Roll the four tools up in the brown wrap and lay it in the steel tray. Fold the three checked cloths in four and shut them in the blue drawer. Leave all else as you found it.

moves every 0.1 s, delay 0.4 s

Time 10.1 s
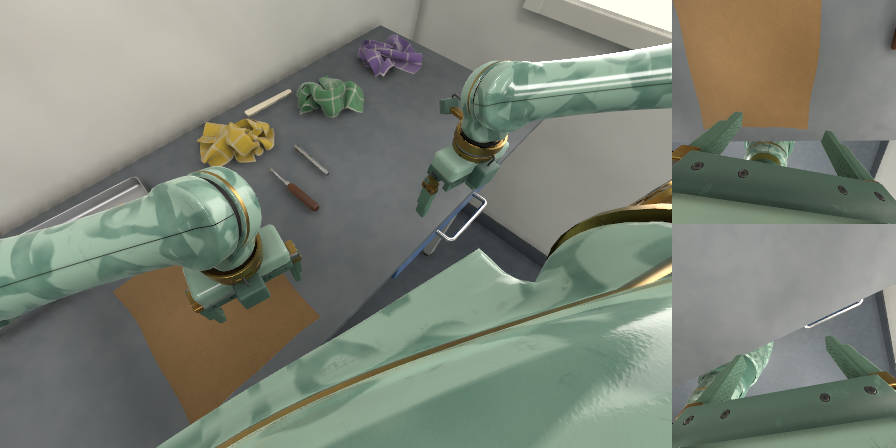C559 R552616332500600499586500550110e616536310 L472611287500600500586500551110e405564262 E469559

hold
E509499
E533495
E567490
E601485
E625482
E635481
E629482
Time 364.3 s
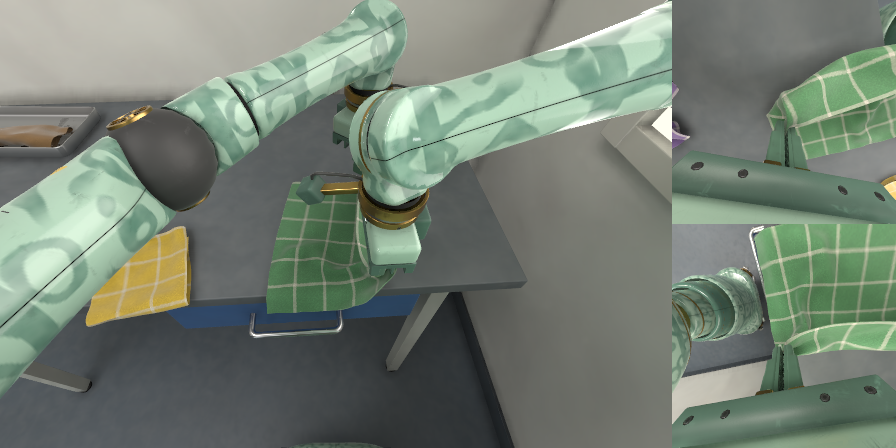C552 R514594305500600500495500600003e583517303 L511594357500600500439500421002e460546306 E500552

R469511501500503500500 L475511500500503500500
R470513501500503500500 L476513500500503500500
R471514501 L476514500
R474515501501501501500 L477516500
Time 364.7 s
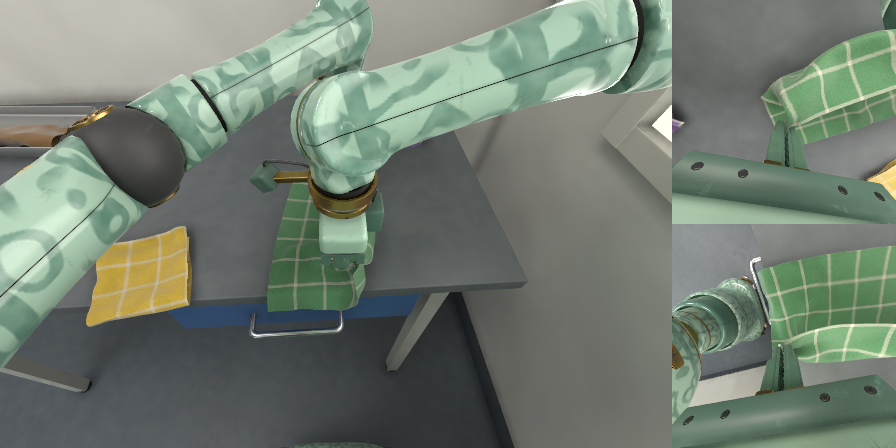C552 R501593306500600500500500600003e570516305 L501593359500600500436500423002e451547308 E500552

R477517501 L478516500499501500500
R480516500 L480515500
R482515500 L482514501
R485513500 L484513500
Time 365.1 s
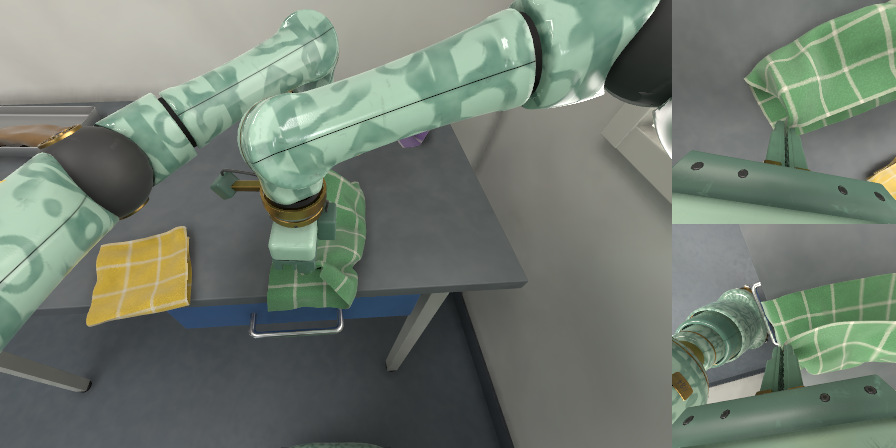C552 R488599307501600499504501600003e557520307 L490599360500600500433500426002e441552308 E500552

R488511500 L488511500
R493506500500500500500 L493506500
R498502500 L498502499
hold
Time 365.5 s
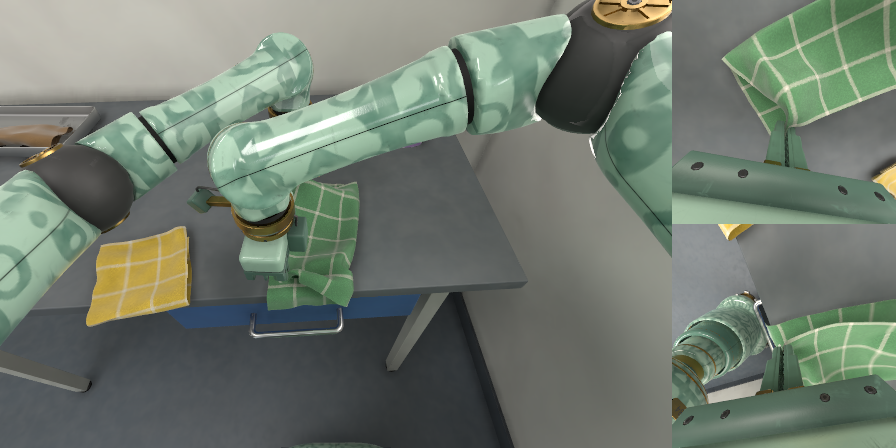C552 R479605307500600500504500600003e548526307 L482605360500600499432500427002e434557306 E500552

hold
hold
R497499500 L497500500
R495498500 L494501501
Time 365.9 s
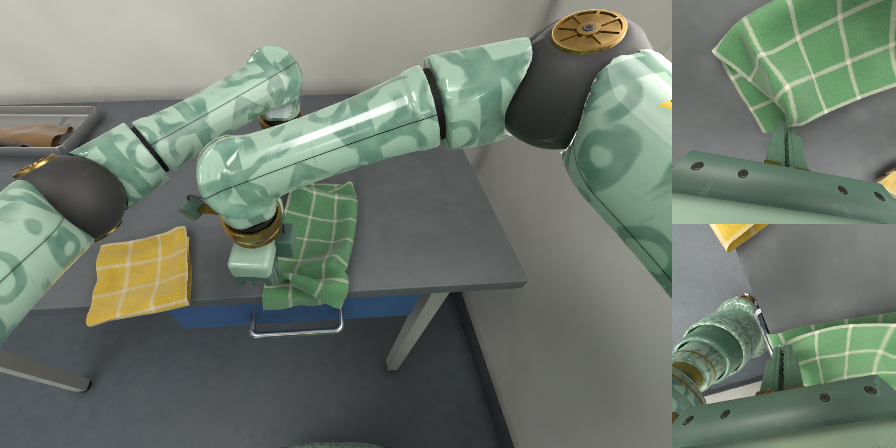C552 R476609308500600500504500600003e545529306 L479609360500600500432500427002e432559306 E500552

R494498500 L492502501
R494498500 L492501501
R496499500 L495500500
hold
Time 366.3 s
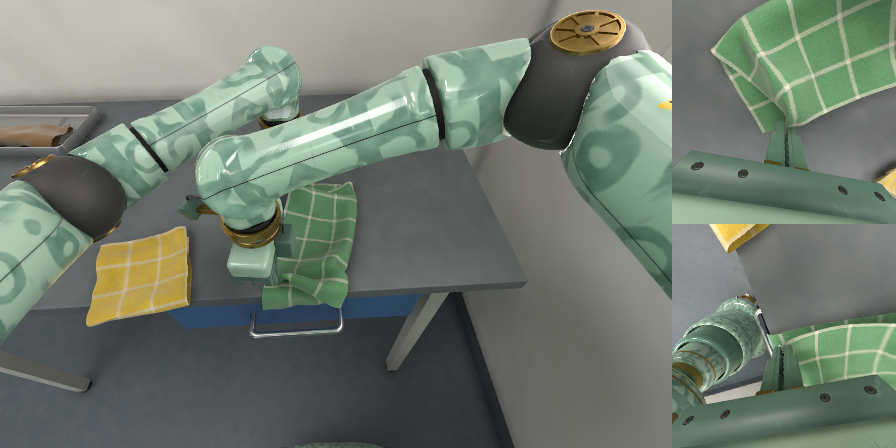C552 R475608308500600500504500600003e544529306 L478609360500600499432500427002e431559306 E500552

hold
hold
hold
hold
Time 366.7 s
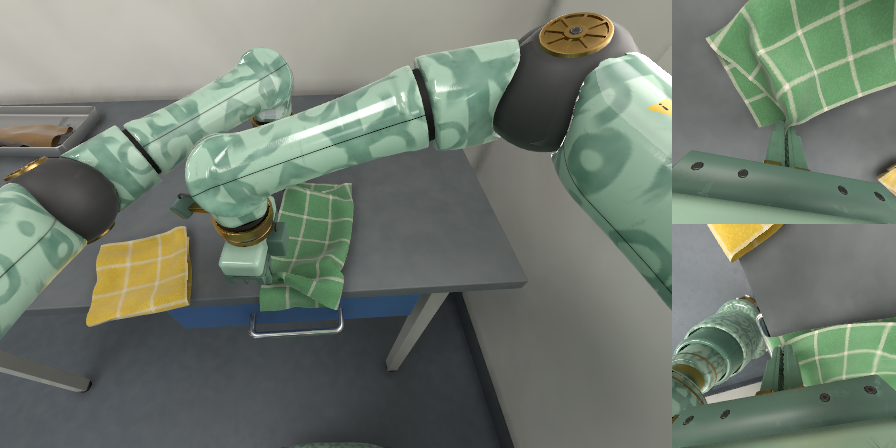C552 R473608308500600500504500600003e542529306 L475609361500600500432500427002e429559305 E500552

R500499497500501500511 L502500501501500500512
R500499494500500500537 L503500503501500500526
R500500489500500500500 L504499504
R500499487500500500506 L505498505
R500496489 L504495503
R499489492 L502489501500500500512
